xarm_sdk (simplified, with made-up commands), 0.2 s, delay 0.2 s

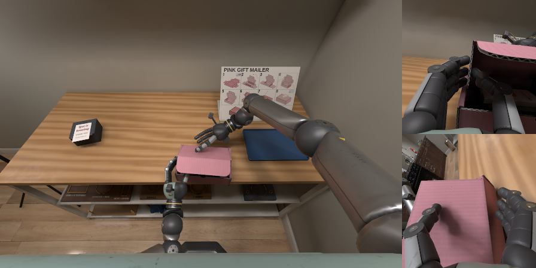R 566 6 108, -30 83 -46, 80 -4 -59, 100, tips 0 -60 145, 23 58 147, 0 58 147, -23 58 147. L 474 95 109, 97 -3 23, -4 -100 3, 0, tips 0 11 144, 23 -7 147, 0 -7 147, -23 -8 147. Base. Camera 130 -1 725, 63 0 -78, 0 -100 0
right.set_servo_cartesian([565.9, 5.9, 107.6, -128.1, -41.2, 46.9])
right.set_gripper_position(677)
right.move_thumb(0.0, -60.4, 145.0)
right.move_index(23.0, 57.6, 146.7)
right.move_middle(0.0, 57.7, 146.9)
right.move_ring(-23.0, 57.9, 146.7)
left.set_servo_cartesian([473.8, 94.8, 109.4, 7.0, -76.8, 170.9])
left.set_gripper_position(2)
left.move_thumb(0.0, 10.6, 144.4)
left.move_index(23.0, -6.7, 147.2)
left.move_middle(0.0, -7.5, 147.2)
left.move_ring(-23.0, -8.1, 146.8)
base.move(0.0, 0.0, 0.0)

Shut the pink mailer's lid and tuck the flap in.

right.set_servo_cartesian([566.2, 6.8, 106.0, -128.6, -41.4, 47.2])
right.set_gripper_position(674)
right.move_thumb(0.0, -59.8, 145.1)
right.move_index(23.0, 57.1, 146.6)
right.move_middle(0.0, 57.3, 146.8)
right.move_ring(-23.0, 58.3, 146.7)
left.set_servo_cartesian([455.9, 95.7, 105.6, 6.8, -76.9, 170.6])
left.set_gripper_position(56)
left.move_thumb(0.0, 15.7, 144.5)
left.move_index(23.0, -12.0, 146.9)
left.move_middle(0.0, -12.8, 146.3)
left.move_ring(-23.0, -13.5, 146.5)
base.move(-0.1, -0.1, 0.0)
